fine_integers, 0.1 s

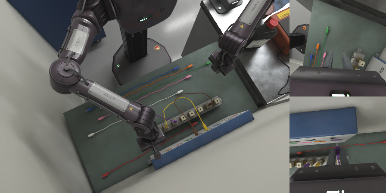R 639 -233 183, 37 1 -93, 0 -100 -1, 12. L 437 209 169, -2 9 -100, 97 23 0, 26. Base. Camera 602 -259 1143, -19 9 -98, 44 90 0
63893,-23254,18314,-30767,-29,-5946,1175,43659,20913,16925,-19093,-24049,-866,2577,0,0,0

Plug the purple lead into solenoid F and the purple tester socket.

64763,-23130,18339,-30770,-23,-5950,0,43690,20932,16908,-19093,-24051,-859,2577,14,-6,0
